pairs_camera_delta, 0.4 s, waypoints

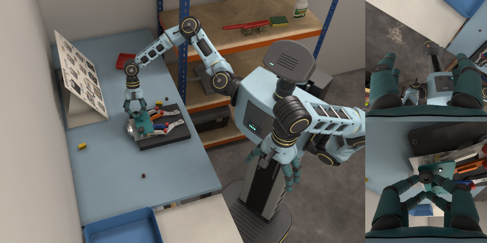R -213 -32 1703, 4 90 43, 99 -10 11, 22, tips 18 -19 130, 19 19 130, -19 6 127, -19 -6 127. L 241 128 1006, -2 65 76, -74 -52 42, 112, tips 19 66 131, 19 -66 131, -19 -66 131, -19 66 131. Base. Camera 1375, 2 -65 -76

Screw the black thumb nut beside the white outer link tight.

R: position x=-4 y=-1 z=-1 rotation rx=-1.1 ry=+10.5 rz=+12.2 grip=+10 thumb thumb_x=+0 thumb_y=-5 thumb_z=+0 index index_x=+0 index_y=+6 index_z=+0 middle middle_x=+0 middle_y=+5 middle_z=+0 ring ring_x=+0 ring_y=-6 ring_z=+0 | L: position x=-1 y=+0 z=+0 | base forward=+0 left=+0 turn_left=+0.0
